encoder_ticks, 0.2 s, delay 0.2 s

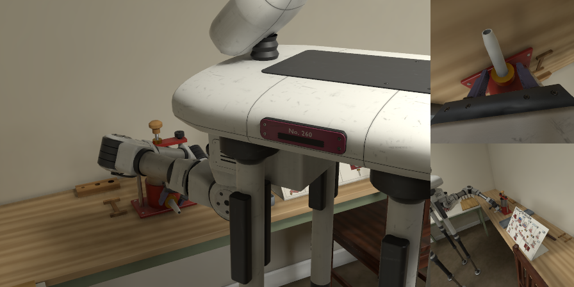R joints -6 95 114 100 123 71 109, 744 -322 52, 54 0 -84, 48 82 30, 60. Torso joints 669. Base. Camera -330 824 894, 56 -74 -38, -81 -59 -5
1975,3127,3340,3183,3453,2858,3292,60,669,0,0,2048

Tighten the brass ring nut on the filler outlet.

1720,2965,3225,3177,3191,2486,3531,60,668,0,0,2048
